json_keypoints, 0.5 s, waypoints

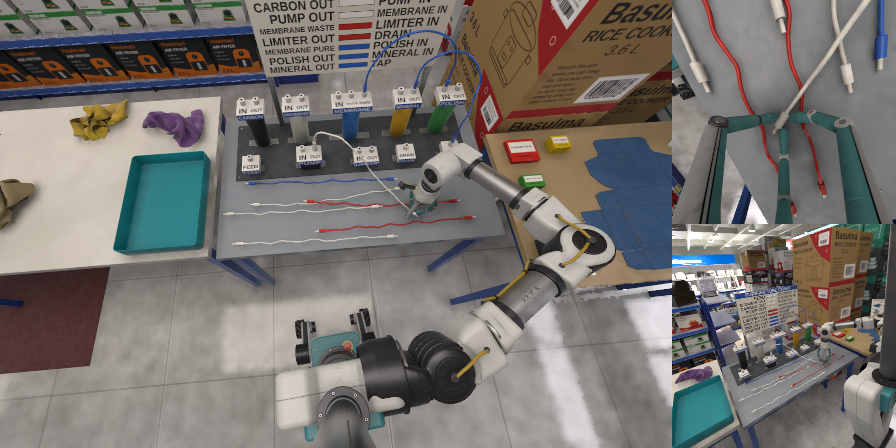R 527 -370 773, 0 -1 -100, 63 -78 0, 20, tips 0 -18 198, 14 8 198, -13 8 198. Base. Camera 159 -19 1735, 35 -5 -93, -16 -99 0
{"arm": {"points": [527.2, -369.5, 892.7, 514.6, -354.8, 772.6, 539.6, -385.7, 772.7], "thumb": [0.0, -17.9, 198.3], "index": [13.6, 7.8, 197.9], "middle": [-13.4, 7.6, 198.1]}, "base": [0.0, 0.0, 0.000]}

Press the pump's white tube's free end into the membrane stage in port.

{"arm": {"points": [527.2, -369.0, 890.5, 513.1, -351.7, 770.4, 542.2, -387.6, 770.7], "thumb": [0.0, -19.7, 199.1], "index": [16.7, 9.8, 199.0], "middle": [-16.9, 9.7, 199.3]}, "base": [0.0, 0.3, 0.000]}
